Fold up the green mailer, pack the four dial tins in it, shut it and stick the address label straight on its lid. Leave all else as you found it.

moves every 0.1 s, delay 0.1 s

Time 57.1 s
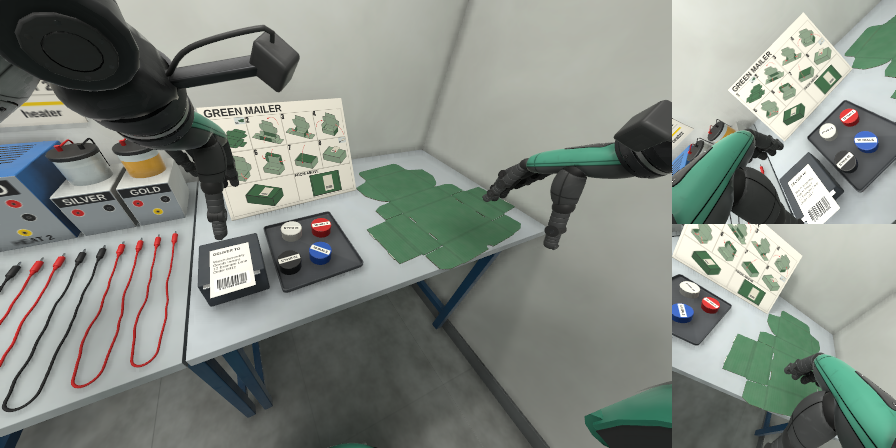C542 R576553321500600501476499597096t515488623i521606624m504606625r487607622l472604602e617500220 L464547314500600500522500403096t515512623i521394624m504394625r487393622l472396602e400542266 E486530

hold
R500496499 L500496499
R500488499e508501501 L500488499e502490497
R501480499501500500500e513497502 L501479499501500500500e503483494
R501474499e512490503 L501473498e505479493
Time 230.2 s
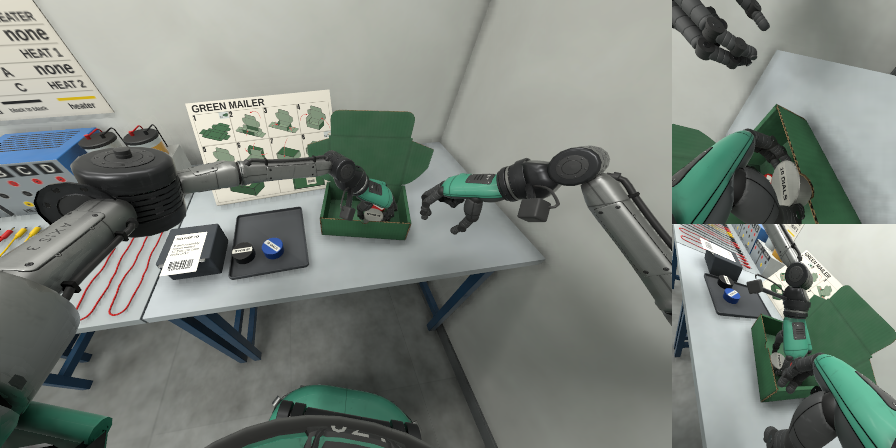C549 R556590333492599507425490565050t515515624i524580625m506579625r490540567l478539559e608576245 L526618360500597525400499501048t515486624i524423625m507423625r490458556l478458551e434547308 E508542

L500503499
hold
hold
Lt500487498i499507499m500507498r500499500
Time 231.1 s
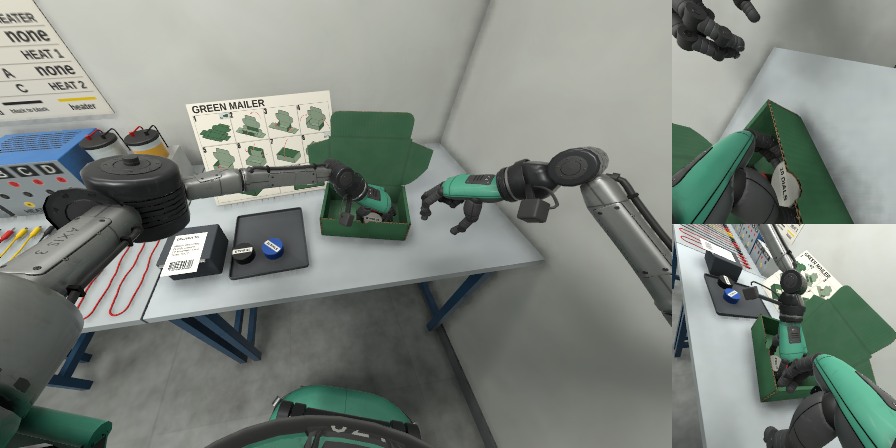C549 R556590334492599507425490565050t515515624i524580625m506579625r490540567l478539559e608576245 L526621360500597526400500501051t515488624i524422625m507422626r490458556l478458551e435548307 E508542

Lt500505500i500493500m500493500r500500501l500501501
Lt500510500i500489500m500489500r500502503
Lt500514500i500485500m500485500r500501506l501502505
Lt500510500i500488500m500488500l501501504
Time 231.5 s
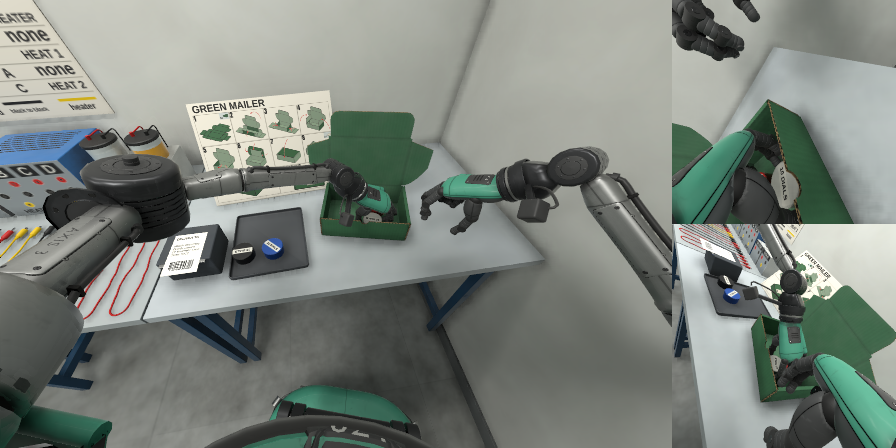C549 R556590334492599507425490565050t515515624i524580625m506579625r490540567l478539559e608576245 L526621360500597526400500501063t515493624i524415626m507415626r490459557l478459552e435548307 E508542

Lr500500503l501502504
Lr500500502l501502503
Lr500500502l500501503
L500499500l500500502
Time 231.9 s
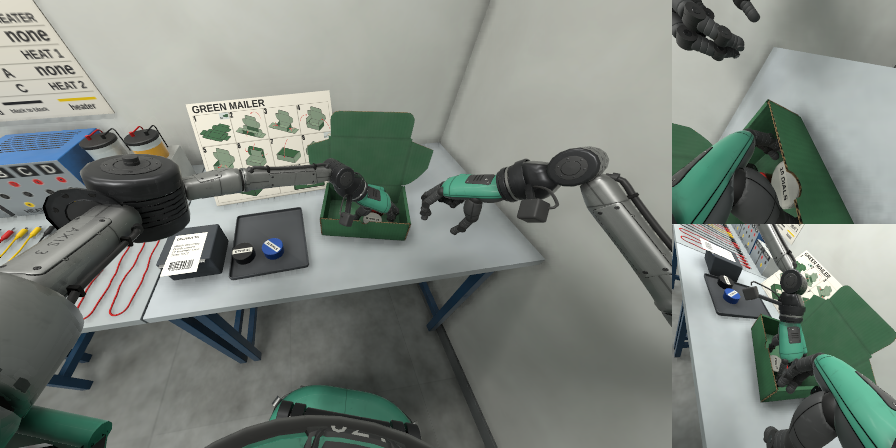C549 R556590334492599507425490565050t515515624i524580625m506579625r490540567l478539559e608576245 L526621360500597526400500501084t515503624i524403626m507404626r490460563l479462557e435548307 E508542

L500494500r500500502
L500475500r500500502l500499501
L499456500
L496447498500499500500e487473502
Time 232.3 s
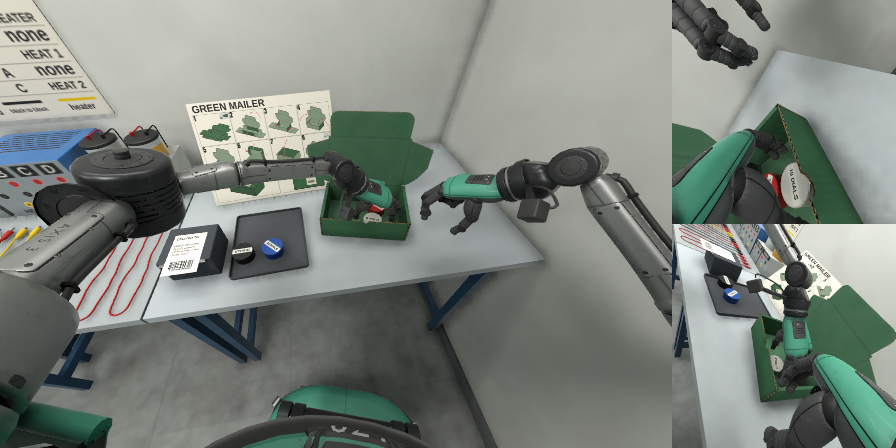C549 R556590334492599507425490565050t515515624i524580625m506579625r490540567l478539559e608576244 L526614361500597526400500501084t515503624i524403626m507403626r490460565l479461559e434546308 E508542

L488450496500496500500e480471499
L468468492499488500500e464475492
L447487487499481500500e449481484
L436498484500478499500e444487477
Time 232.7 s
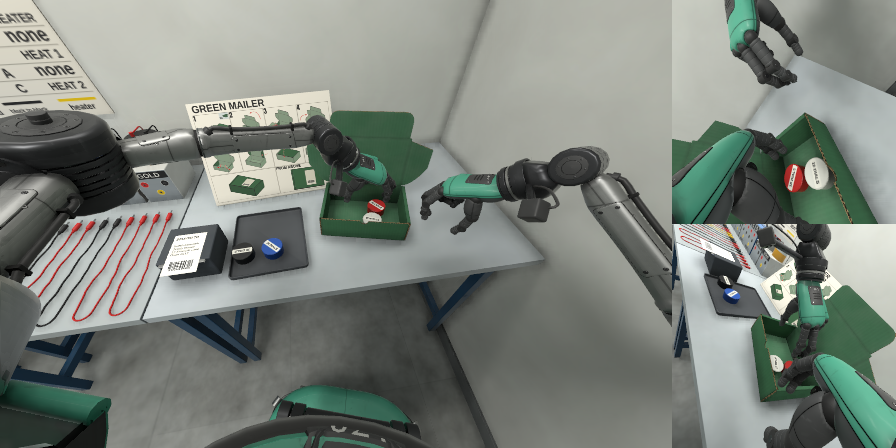C549 R556590334492599507425490565050t515515624i524580625m506579625r490540567l478539559e608576245 L515596358497597526401500489084t515503624i524403626m507403626r490460566l478461559e423535307 E508542

L434501482500477500500
L435501482499477500500
L436503482499477500500
L436506481499477501500
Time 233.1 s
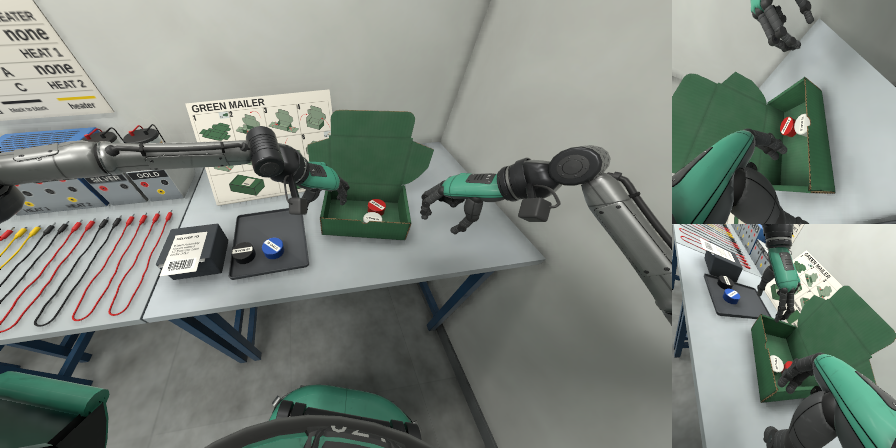C549 R556590333492599507425490565050t515515624i524580625m506579625r490540567l478539559e608576245 L487596351489597523410501456084t515503624i524403626m507403626r490460566l479461559e400531294 E508542

L438510478499478501500
L444521472499479501500
L454529469500481501500
L474521479500489501500
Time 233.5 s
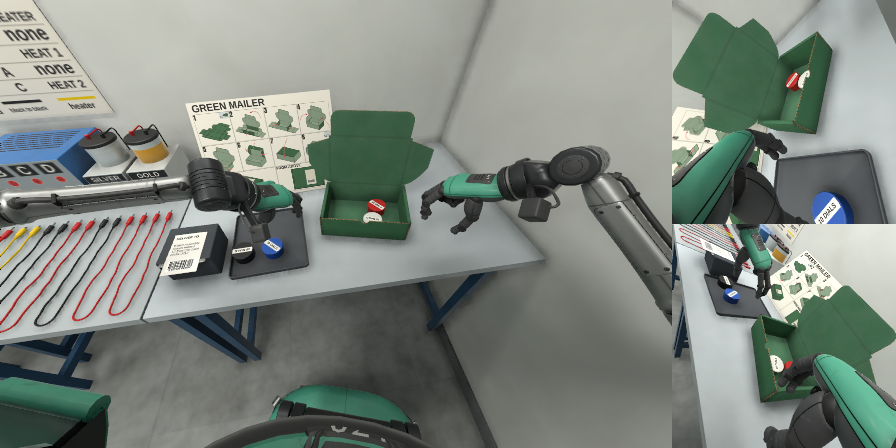C549 R556590333492599507425490565050t515515624i524580625m506579625r490540567l478539559e608576245 L462602340482597518429500430084t515503624i524403626m507403626r490460566l479461559e383534276 E508542

L491508492
hold
hold
L498515501t500497500i500502500m500502500
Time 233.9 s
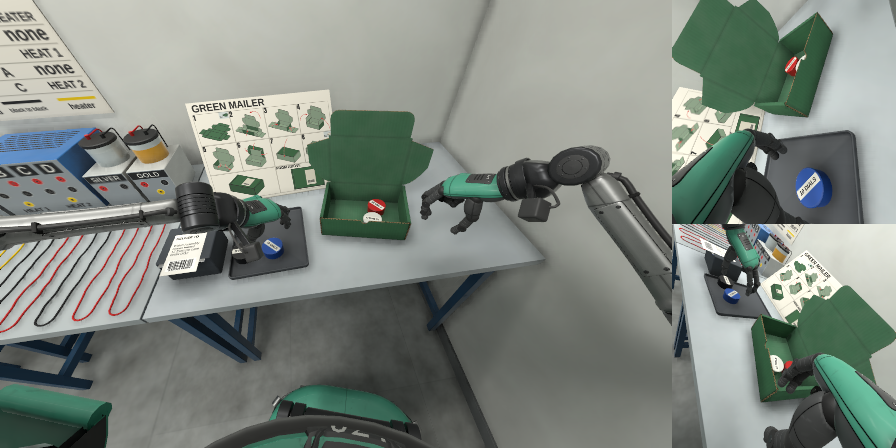C549 R556590333492599507425490565050t515515624i524580625m506579625r490540567l478539559e608576245 L458606336481597517433500426084t515503624i524403626m507403626r490460566l479461559e379536270 E508542

L495529502t500492500i500507500m500508500e504505506
L496531501t500488500i500511500m500511500e504504507
L499523500t500489500i500511500m500511500
L500516499t500489500i500511500m500512500
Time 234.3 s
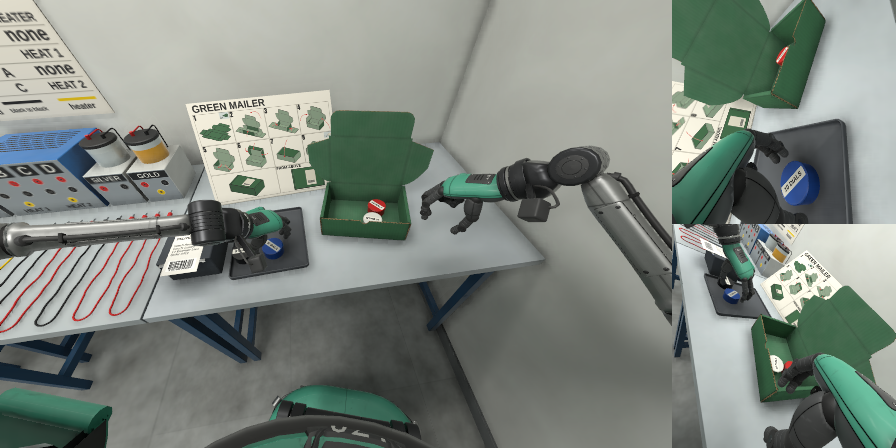C549 R556590334492599507425490565050t515515624i524580625m506579625r490540567l478539559e608576245 L457617337481597517433500426067t515494625i524412626m507412626r490460566l479461559e381538272 E508542

L500509499t500489500i500511500m500512500
L500504500t500490500i500511500m500511500
Lt500499500i500501500m500501499
Lt501492499i499502499m500503498r500500498l500500499
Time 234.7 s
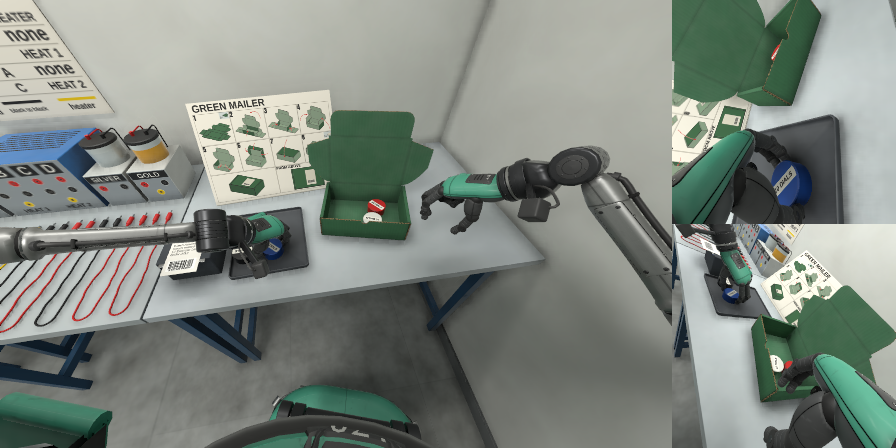C549 R556590334492599507425490565050t515515624i524580625m506579625r490540567l478539559e608576245 L457620337481597517433500426049t515487625i524423626m507422626r490460566l479461559e381539273 E508542

Lt501485498i499504499m499505498r500500497l501500497
Lt501484497i499506499m499507498
Lt501482497i499510499m500510498r500500497
Lm500511498r500500497l501499498
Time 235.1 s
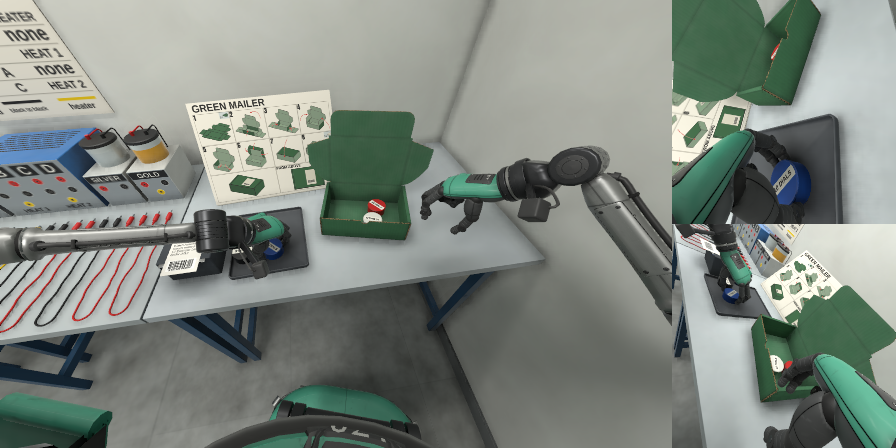C549 R556590333492599507425490565050t515515624i524580625m506579625r490540567l478539559e608576245 L457620337481597517433500426048t516484624i524422625m506422625r490460563l479461557e381539273 E508542

L500498500l500500498
L500493500t500483497r500500497l500500498
L500486500l500500498
L500473500r500500497l500499498
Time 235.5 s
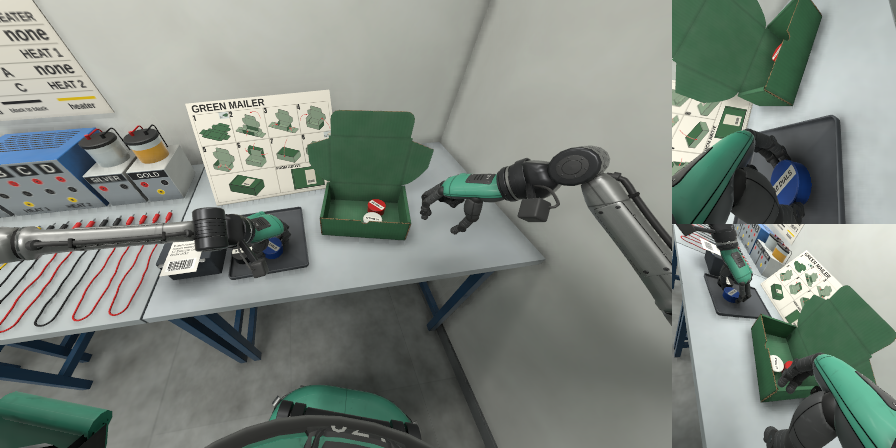C549 R556590333492599507425490565050t515515624i524580625m506579625r490540567l478539559e608576245 L457618337481597517433500426047t516485624i524422625m506422625r491460560l479461554e381539273 E508542

L500463500
L501473500
Lr499499499l500499499
L500499500
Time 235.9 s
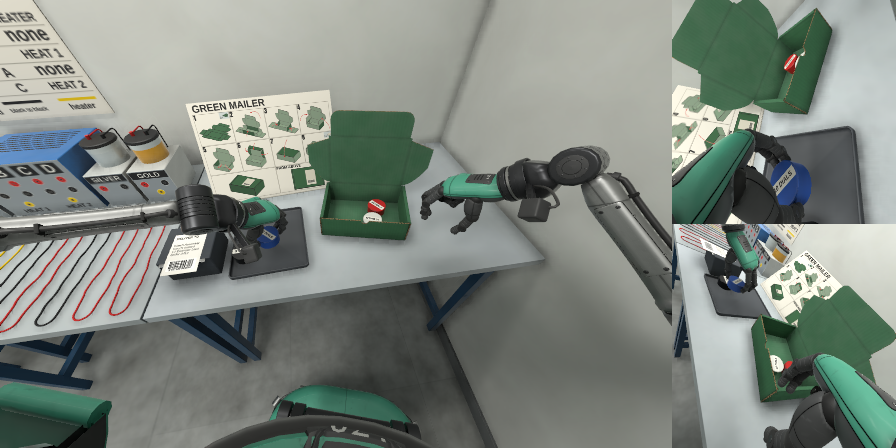C549 R556590334492599507425490565050t515515624i524580625m506579625r490540567l478539559e608576245 L457607337481597518433500426047t515485624i524423625m506423625r491460558l479460552e379536270 E508542

hold
L503497502m500509498r500499499l500499499
L517485513500506500500
L533473525500513500500
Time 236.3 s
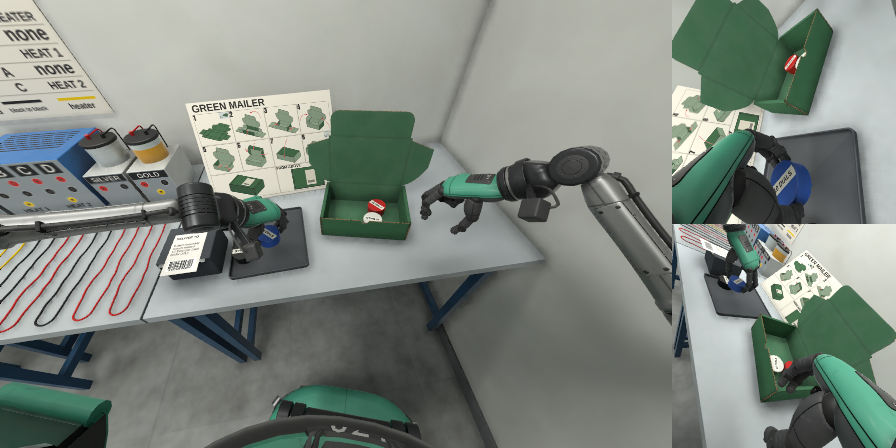C549 R556590333492599507425490565050t515515624i524580625m506579625r490540567l478539559e608576245 L458606338481597517432500426047t515485624i524423625m506423625r490459557l478458551e380536270 E508542

L544474532500518500500t500482497r500498499e526488539
L548482534500520500500
L549490536500521500500
L549495536500522500500
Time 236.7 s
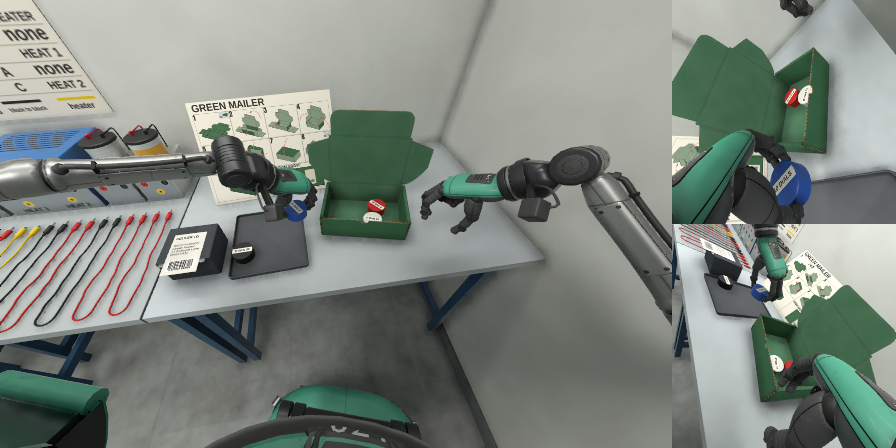C549 R556590333492599507425490565050t515515624i524580625m506579625r490540567l478539559e608576244 L477597352486597522415499447047t515485624i524423625m506422625r490457556l478458551e390532285 E508542

L549499536500523499500
L549500536501523499500
L547503536501522500500
L544508533501520500500
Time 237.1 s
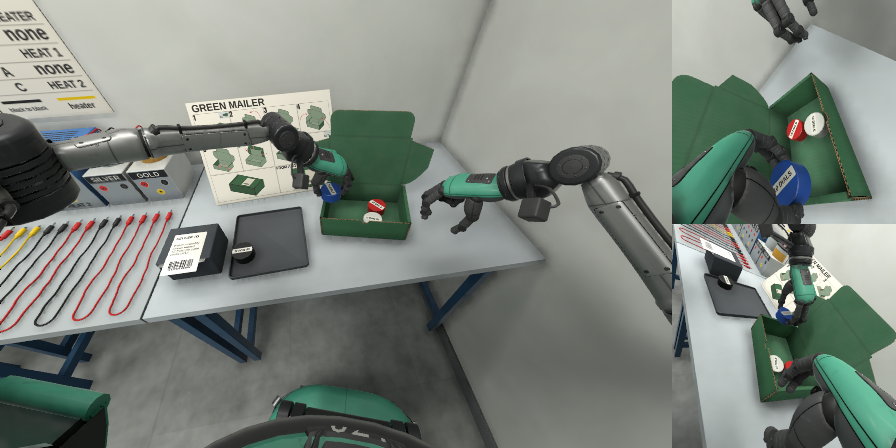C549 R556590333492599507425490565050t515515624i524580625m506579625r490540567l478539559e608576245 L498597367494597525402499479047t515485624i524423625m506422625r490457556l478458551e410533301 E508542

L532522523500515499500
L517536512500509499500e531524506
L505543505e518522501
L500542501e510521498
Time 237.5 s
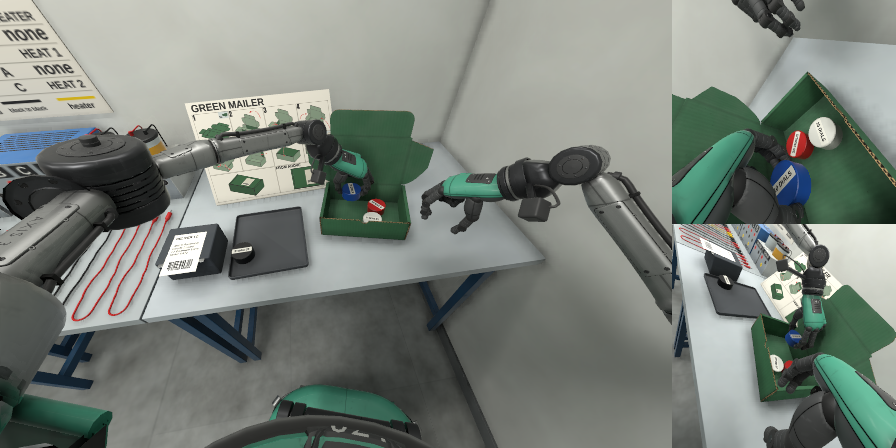C549 R556590333492599507425490565050t515515624i524580625m506579625r490540567l478539559e608576244 L511608376499597525400500498047t515485624i524423625m506422625r490457556l478458551e429542307 E508542

L499533500
L499521500501500500500
L499509500
hold
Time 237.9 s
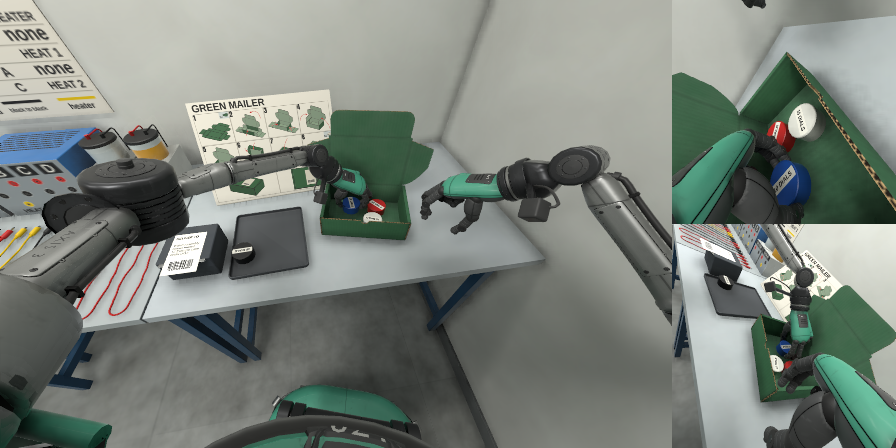C549 R556590333492599507425490565050t515515624i524580625m506579625r490540567l478539559e608576245 L511620377499597525400500498047t515485624i524423625m506422625r490457556l478458551e433550307 E508542

hold
hold
hold
L500500500t500491499i500504499m500505499
Lt501500500i500501500m500501500
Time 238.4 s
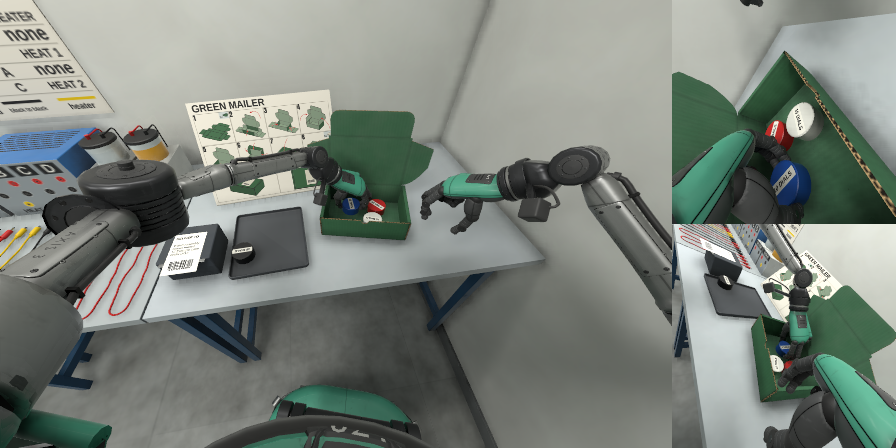C549 R556590333492599507425490565050t515515624i524580625m506579625r490540567l478539559e608576245 L511620376499597526400500498047t515485624i524423625m506422625r490457556l478458551e433550307 E508542

Lt500501500i500499500m500499500
L500495499t500501500i500498500m500498500
L500476499t500501500i500497500m500497500
L500456500t500502500i500497500m500497500
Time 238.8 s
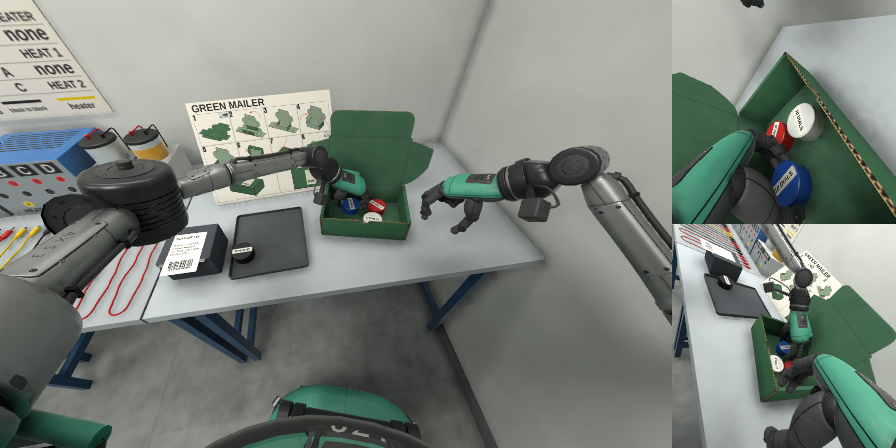C549 R556590333492599507425490565050t515515624i524580625m506579625r490540567l478539559e608576244 L511619376499597525400500498052t515487624i524421625m506420626r490457556l478458551e433550307 E508542

L498447499500499500500t500508500i500492500m500492500r500502504l501502502e488471502
L493450496500496500500t500513500i500487500m500487500r500501503l500501503e483470500
L479466489500486500500t500513500i500486500m500486500r500502507l501502506
L464486481500477500500r500500504l500501504
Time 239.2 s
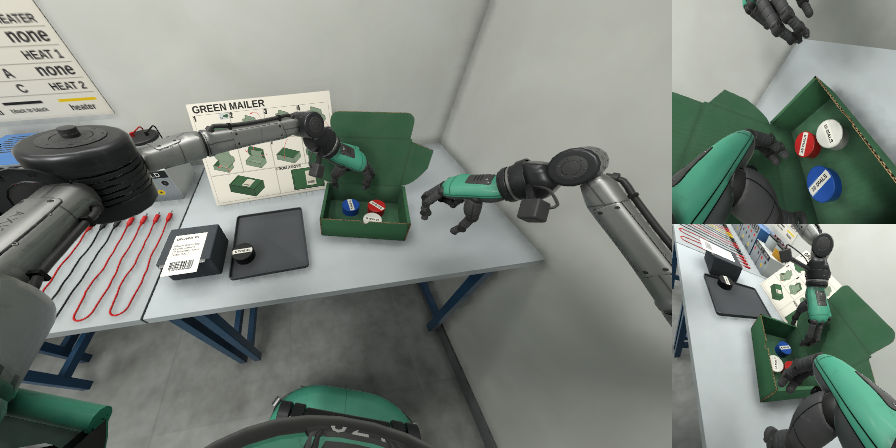C549 R556590334492599507425490565050t515515624i524580625m506579625r490540567l478539559e608576245 L508598375498596526400500493071t515497624i524410626m506410626r490458559l478459553e427539307 E508542

L456496476500473500500r500500504
L455499474499472499500r500500502l500500502
L456500475499471499500r500500502
L457501476499471500500
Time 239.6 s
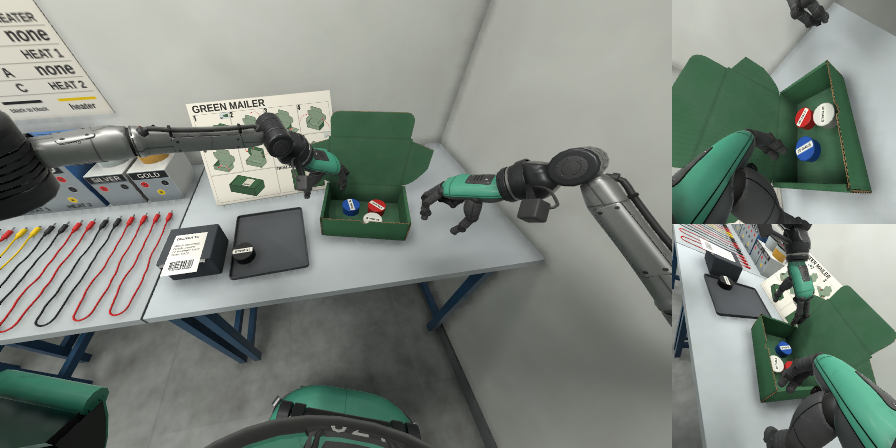C549 R556590334492599507425490565050t515515624i524580625m506579625r490540567l478539559e608576245 L489596365489597523411501454084t515503624i524404626m506403626r490459563l478460557e407530300 E508542

L456502476499471500500r500500502l500500501
L455502476499471500500r500501501e473500476
L454502475499471501500l500500501
L454503475499472501500r500501501
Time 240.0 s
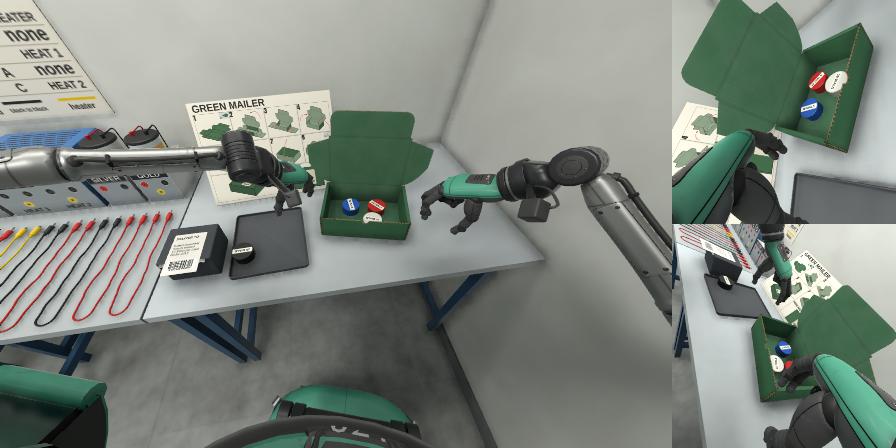C549 R556590333492599507425490565050t515515624i524580625m506579625r490540567l478539559e608576245 L470596354481597516439501421084t515503624i524404626m506403626r490459565l478460559e393529289 E508542

L451510472499474501500
L449517468499477501500l501501501
L448522465499480501500
L452522467499483501500
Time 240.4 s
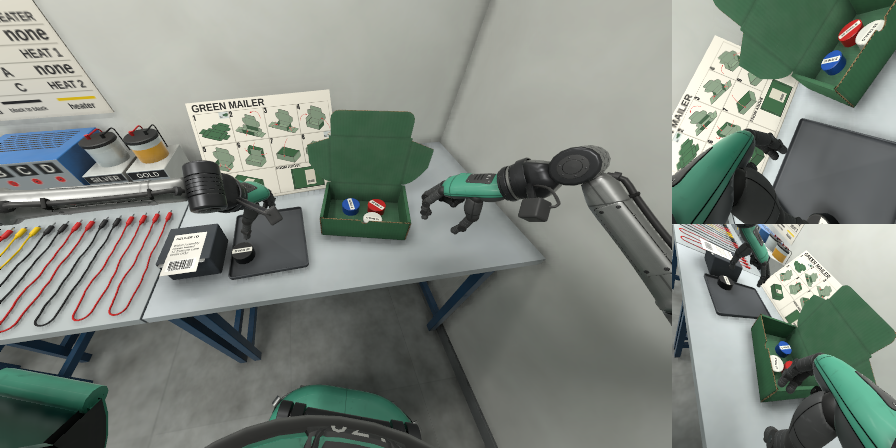C549 R556590333492599507425490565050t515515624i524580625m506579625r490540567l478539559e608576245 L449601341477597508471501404084t515503624i524404626m506403626r490460566l479461560e382532275 E508542

L469514479499490501500
hold
L499501500499499501500
hold
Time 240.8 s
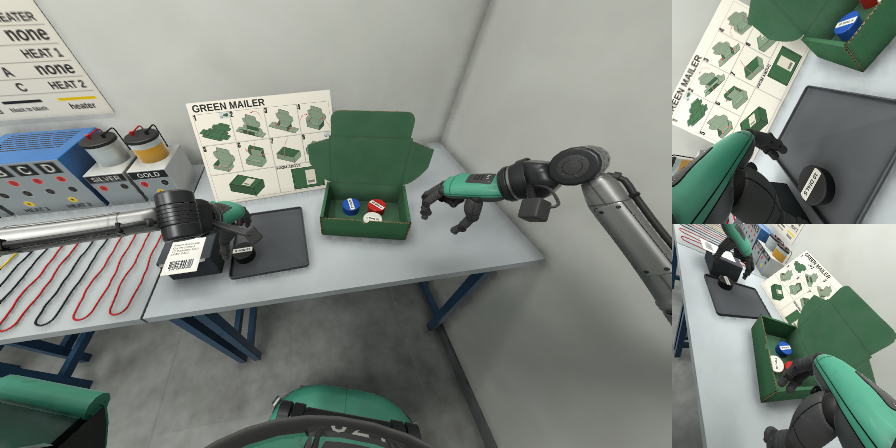C549 R556590333492599507425490565050t515515624i524580625m506579625r490540567l478539559e608576245 L438606334475597505483500401084t515503624i524404626m506403626r490460566l479461560e376535263 E508542

hold
L501515500t500497500i500502500m500502500
L502529500t500491500i500508500m500508500
L502531500t500488500i500511500m500511500e506503513
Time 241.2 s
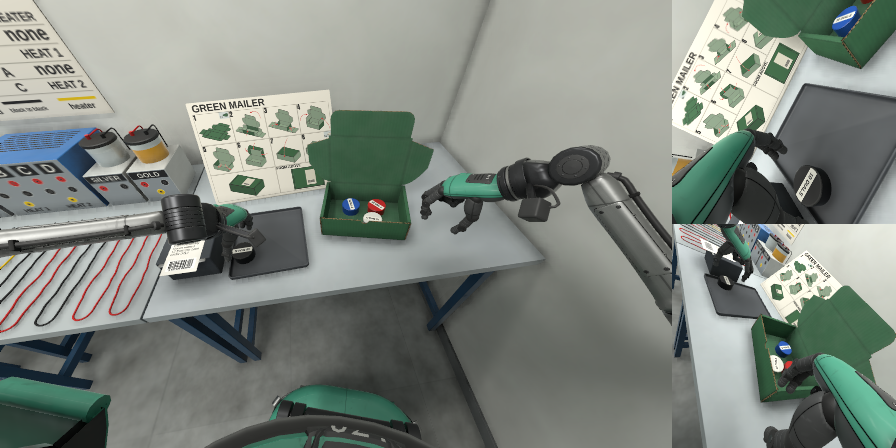C549 R556590334492599507425490565050t515515624i524580625m506579625r490540567l478539559e608576245 L438610334475597504483500401081t515501624i524405626m506404626r490460566l479461560e377535265 E508542

L501524500t500488500i500511500m500511500
L500515500t500488500i500511500m500512500
L500509499t500489500i500511500m500512500
L500503499t500499500i500503500m500505500
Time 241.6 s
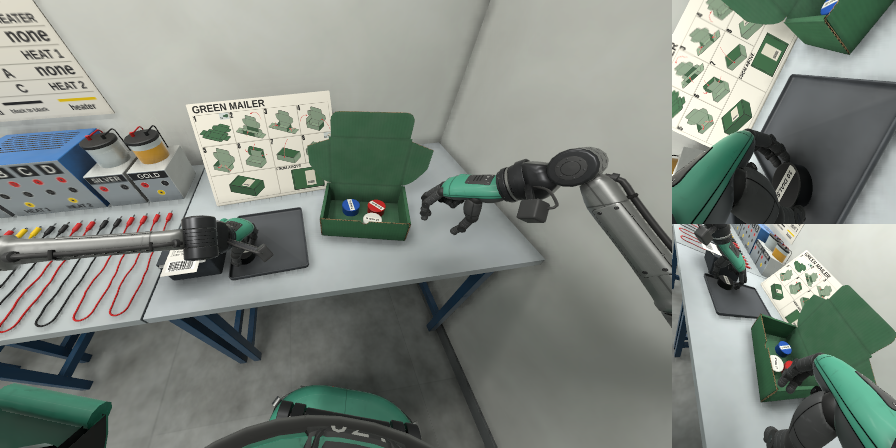C549 R556590334492599507425490565050t515515624i524580625m506579625r490540567l478539559e608576245 L439620334475597504483499401053t515487624i524419626m506419626r490460566l479461560e379537269 E508542

Lt500497500i499500500m500501499r500500499l500500499
Lt501489498i499502499m500504498r500500497l500500497
Lt501483498i499506499m500506498l501500497
Lm500507498r500500497
Lt500483497i500510499m500511498r500500497l501499497
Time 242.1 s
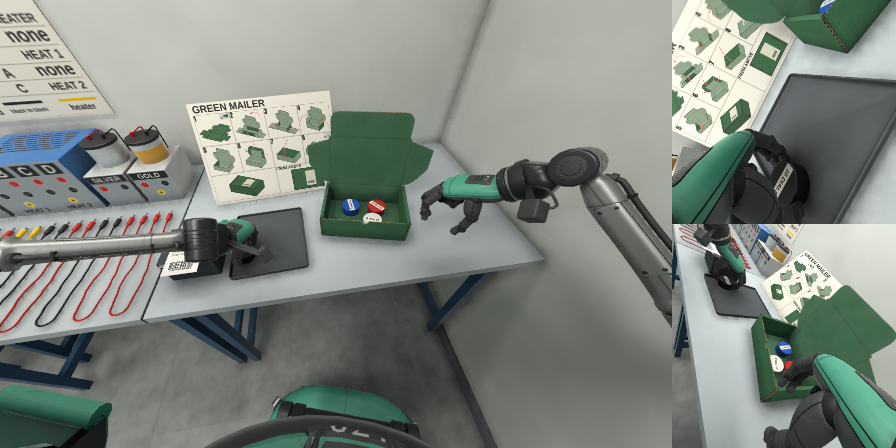C549 R556590334492599507425490565050t515515624i524580625m506579625r490540567l478539559e608576245 L439620334475597504483500401048t516484624i523421625m506420625r490460564l479461558e379537269 E508542

hold
L500499501i499510499r500500497
L500494500r500500497l500500498
L500486500
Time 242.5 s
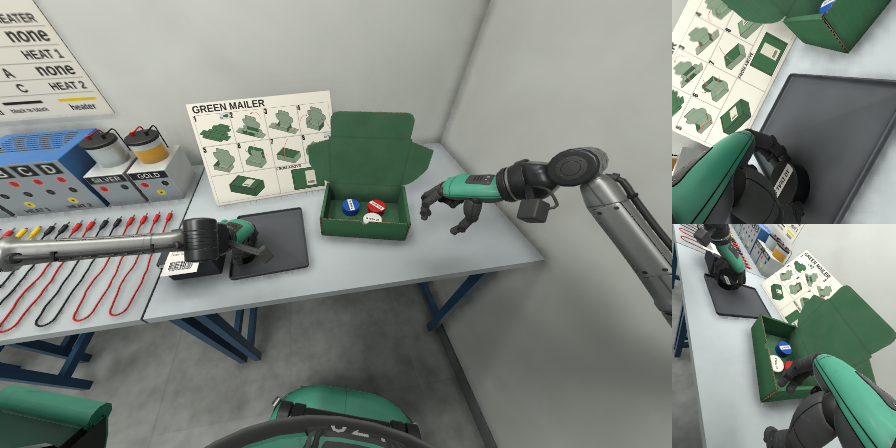C549 R556590334492599507425490565050t515515624i524580625m506579625r490540567l478539559e608576245 L439620334475597504483500401047t515484624i524423625m506421625r491460561l479460555e379537269 E508542

L500472500t501482497i499508499r500499497l500500498
L500463500
L500474499
L500491499r499499499l500499499
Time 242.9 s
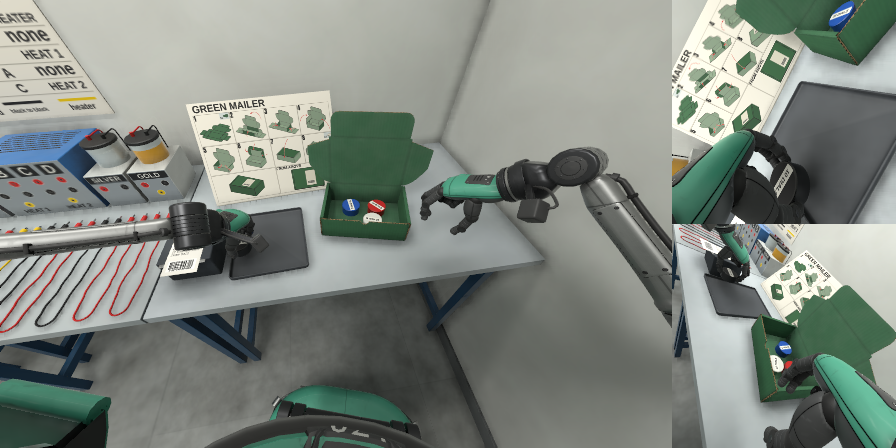C549 R556590334492599507425490565050t515515624i524580625m506579625r490540567l478539559e608576245 L439610334475597504483500401047t515484624i524423625m506421625r491459558l479460553e377536265 E508542

L500499500
hold
Lr500499499l500499499
hold
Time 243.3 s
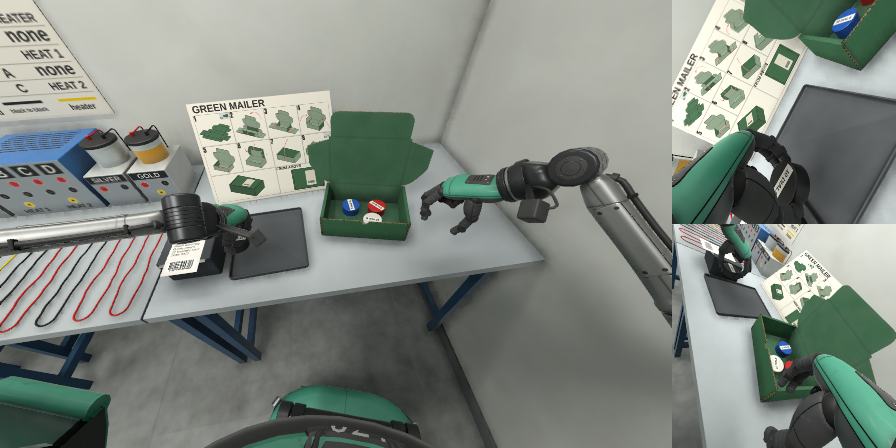C549 R556590334492599507425490565050t515515624i524580625m506579625r490540567l478539559e608576244 L439608334475597504483500401047t515484624i524423625m506421625r490459557l479459552e377535265 E508542

L511493508500504500500
L530483522500512500500
L544477530500519500500e518489535
L549477532500522500500
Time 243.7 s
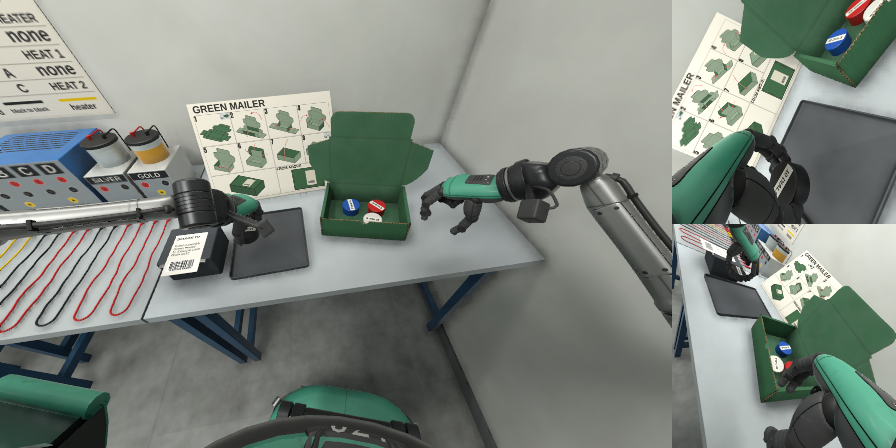C548 R556590334492599507425490565050t515515624i524580625m506579625r490540567l478539559e608576245 L447603340476597507472500404047t515484624i524423625m506421625r490458556l478458551e379534270 E508542

L547481527500523500500
L543489520501525500500
L540496514501527500500
L539499511500528499500
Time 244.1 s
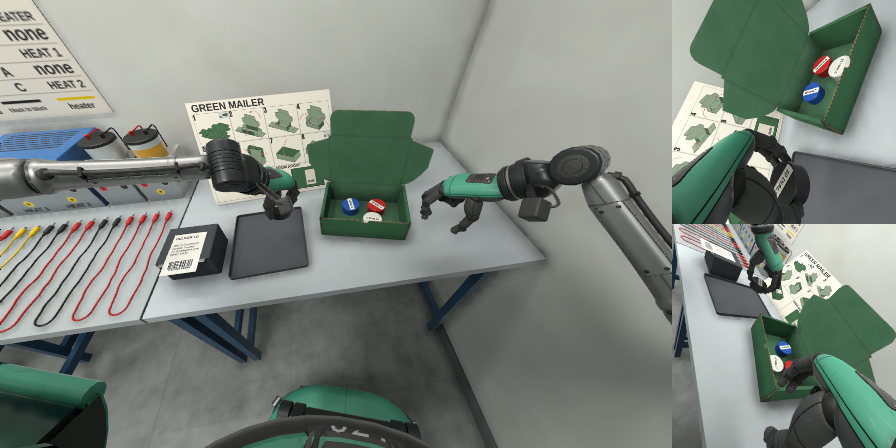C549 R556590333492599507425490565050t515515624i524580625m506579625r490540567l478539559e608576245 L467597351479597515440499420047t515484624i524423625m506421625r490458556l478458551e388530284 E508542

L539500511500528499500e518494518
L538500512500528499500
L538500512500528500500
L538500511500527500500
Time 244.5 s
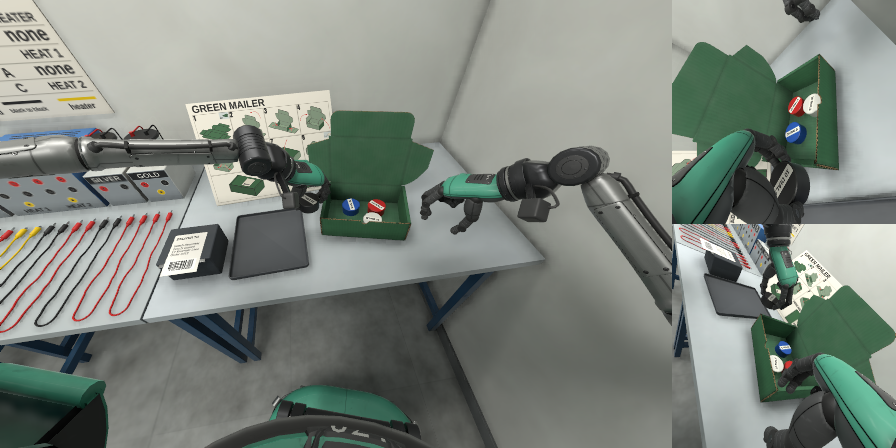C549 R556590334492599507425490565050t515515624i524580625m506579625r490540567l478539559e608576245 L484597356487597522412499452047t515484624i524423625m506421625r490458556l478458551e397528292 E508542

L538501512500527499500
L538502512500527499500
L532512510501523499500
L521530506501516499500e523522511
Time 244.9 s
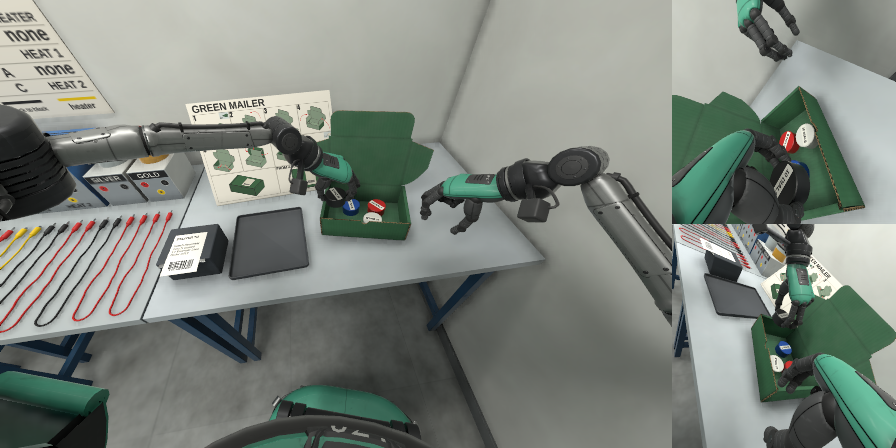C549 R556590333492599507425490565050t515515624i524580625m506579625r490540567l478539559e608576245 L501598361497597525401499490047t515484624i524423625m506421625r490458556l478458551e410531301 E508542

L510542503500509500500e517523506
L503544501e512523503
L500537499e506519500
L499527499e503513499
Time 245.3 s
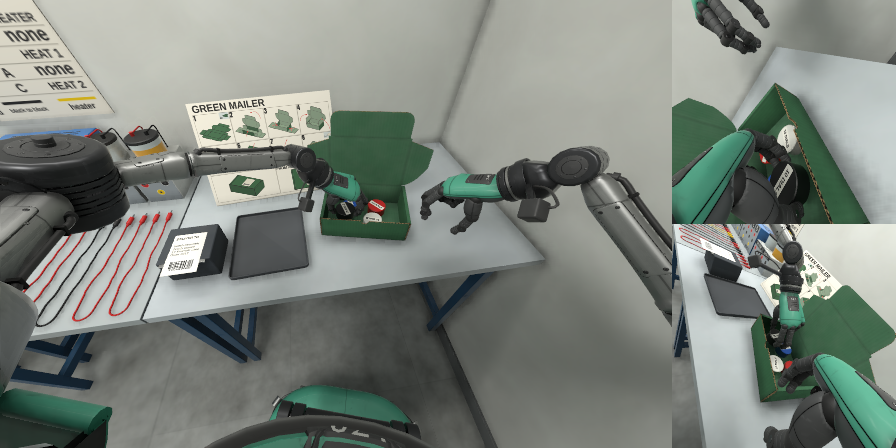C549 R556590334492599507425490565050t515515624i524580625m506579625r490540567l478539559e608576245 L505615363500597525400500501047t515484624i524423625m506421625r490458556l478458551e419540305 E508542

L499514500
hold
L500500500
hold
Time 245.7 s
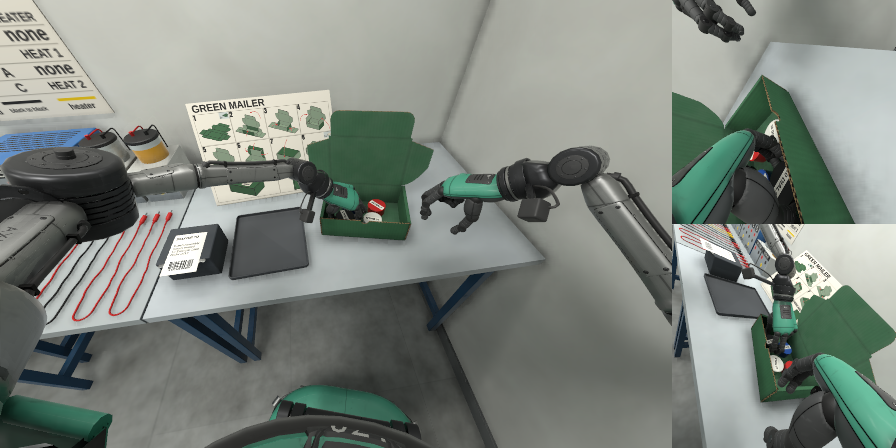C549 R556590334492599507425490565050t515515624i524580625m506579625r490540567l478539559e608576245 L505620363500597525400500501047t515484624i524423625m506421625r490458556l478458551e420544305 E508542

hold
L500500499t501491499i499504499m500505499
Lt500499500i500500501m500501500
Lt500501500i500499500m500499500
L500495500t500501500i500498500m500498500
L500477500t500502500i500498500m500498500
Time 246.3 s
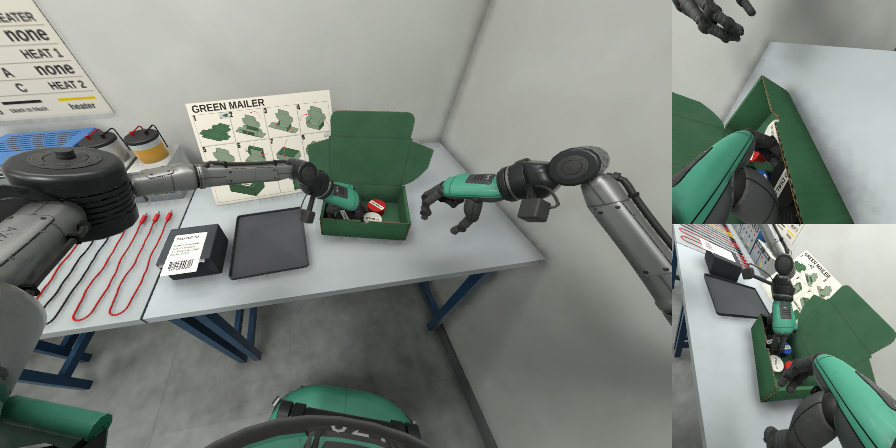C549 R556590333492599507425490565050t515515624i524580625m506579625r490540567l478539559e608576245 L505620363500597525400500501050t515486624i524421626m506420625r490458556l478458551e420544305 E508542

L499456500t500502500i500497500m500497500
L497448499500499499500t500508500i500492500m500492500r500500503l500500502e490474499
L493450498499498499500t500511500i500489500m500489500r500501504l500501503
L479460494496494497500m500492500r500503505l501502506
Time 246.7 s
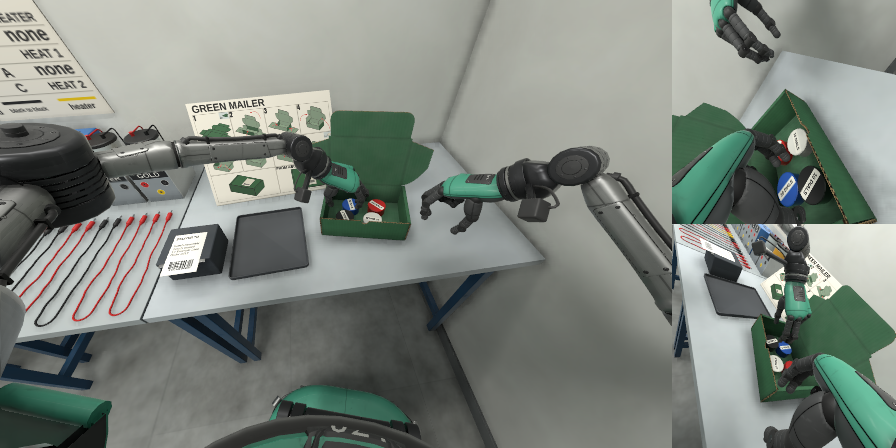C549 R556590334492599507425490565050t515515624i524580625m506579625r490540567l478539559e608576245 L504603363501597526400501500061t515491624i524416626m506414625r490458557l478459552e416537304 E508542

L463473491494489494500r500501506
L453481490493486493500l500500503
L450486488492486492500r500499503l500500502e459496470
L450488487492486492500r500500502l500500502
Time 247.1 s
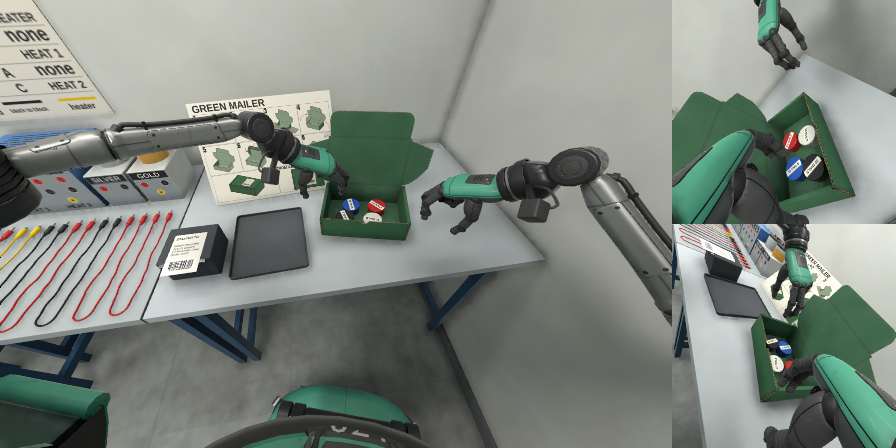C549 R556590334492599507425490565050t515515624i524580625m506579625r490540567l478539559e608576244 L489591359505598518402508483074t515498624i524409626m506408625r490459564l479460557e402532296 E508542

L451489488492485493500r500500502
L451489488492485493500
L453490488493486493500l500501501
L470494493495492495500
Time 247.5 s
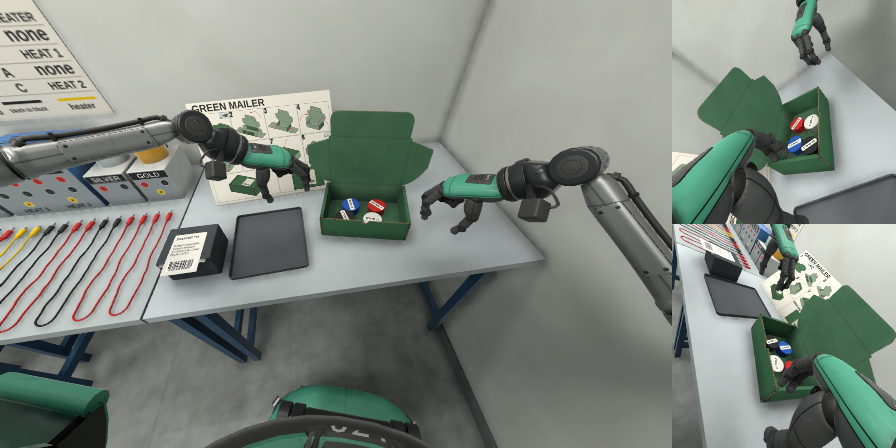C549 R556590333492599507425490565050t515515624i524580625m506579625r490540567l478539559e608576245 L468586353513599510409516461075t515498624i524409626m506408625r490459566l479460559e386532281 E508542

L490498498
hold
L502500501500500501500
hold
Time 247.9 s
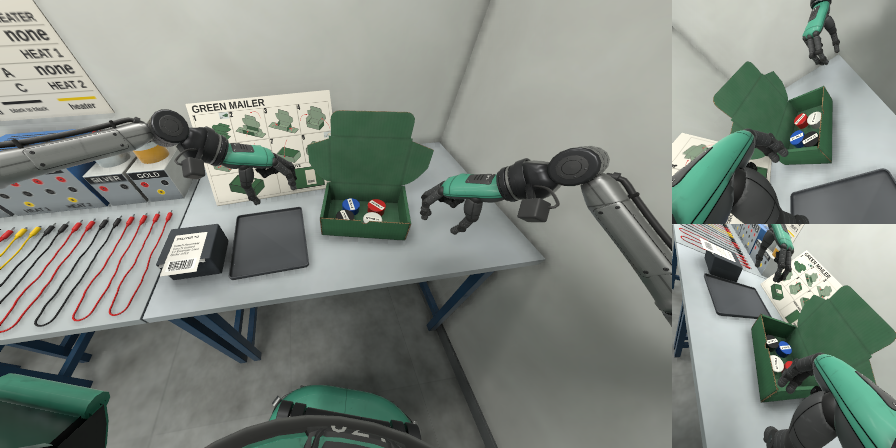C549 R556590333492599507425490565050t515515624i524580625m506579625r490540567l478539559e608576244 L463585352516598507412517457075t515498624i524409626m506408625r490459566l478461560e382532275 E508542

hold
L499500499i500499500
Lt516490502i500491498m500496500r500501501
Lt543468495i501478494m500485500r500502514l501501504
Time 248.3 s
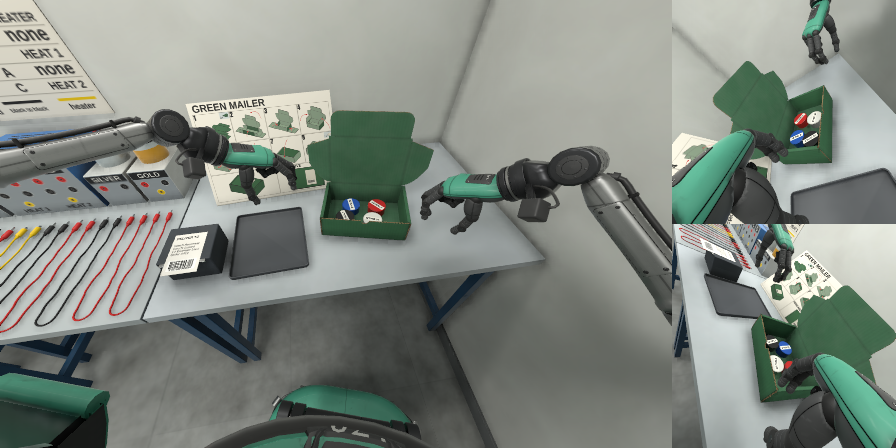C549 R556590334492599507425490565050t515515624i524580625m506579625r490540567l478539559e608576245 L463585352515599508412517457075t516498624i524408626m506408625r490459566l478461560e382532275 E508542

Lt556442479i502459480m499458492r496477547l497492529
Lt540425460i503458474m499450483r492425549l487457544
Lt499424453i502472479m498460481r492395515l478424525
Lt485451468m499478484l482425498
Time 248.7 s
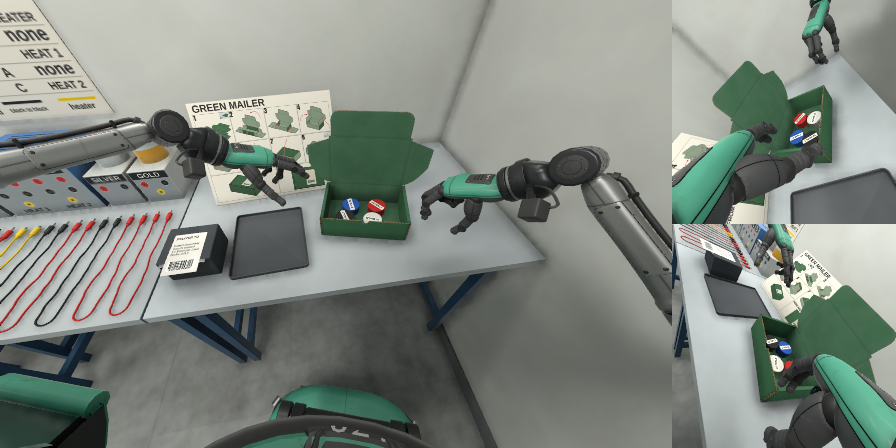C549 R556590334492599507425490565050t515515624i524580625m506579625r490540567l478539559e608576245 L463585352515599507412517457055t577433598i526364605m505362615r485418621l470442600e382532275 E508542

Lt482477485i500496495m499490490l494454482
Lt490494497r500492491l500487490
Lr500497496l501495495
Rt516508501i501510500m500505501r500500501 Ll501497497
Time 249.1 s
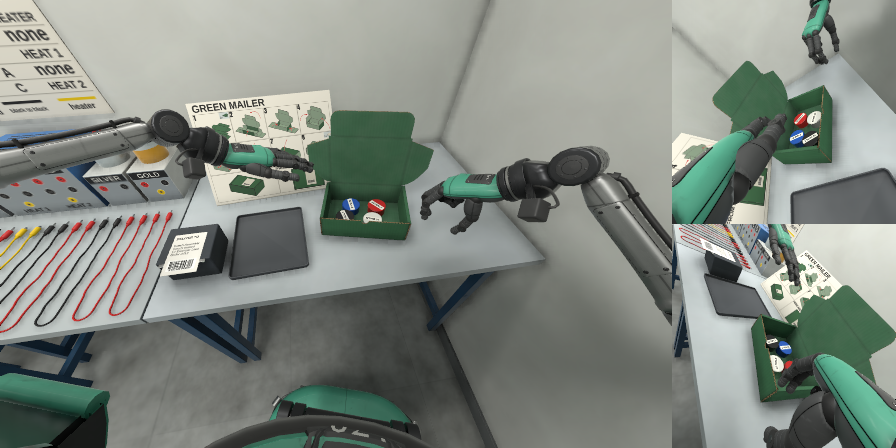C549 R556590334492599507425490565050t515515624i524580625m506579625r490540567l478539559e608576245 L463585352515599507411517457030t557397575i527357597m504347602r482357599l459380588e382532275 E508542

Rt541527494i502529496m500520502r500500516l501498505 Lt499499500r500499499
Rt552549478i503552481m499543497r496527548l497507529
Rt538565461i502548477m498561482r492578546l488543544
Rt502568454i501535476r493598517l479578524
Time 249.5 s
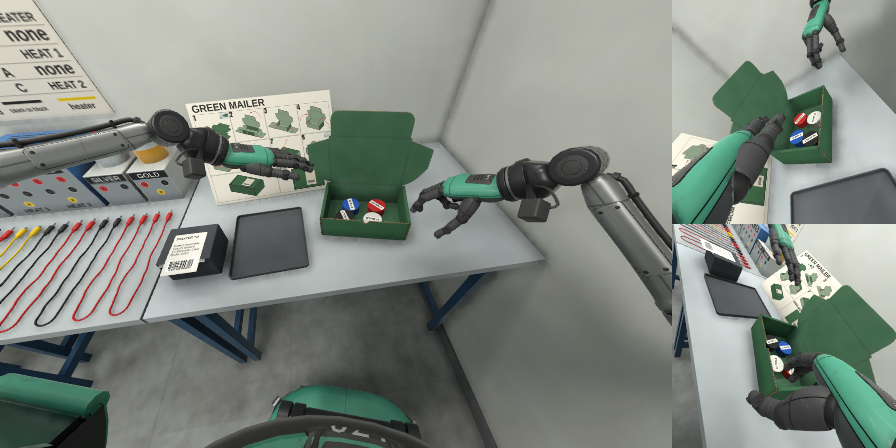C549 R556590334492599507425490565052t563547614i526619616m506610627r488548601l481540577e608576245 L463585352515599507412517457029t556396575i527357596m504347602r482355598l460377585e382532275 E508542

Rt485547466i500515487m499526484r496576488l483576498
Rt483522486i500507493m499510491r500534482l494543485
Rm500508492r500511491l500513490
Rt497501501r500506494l501505495
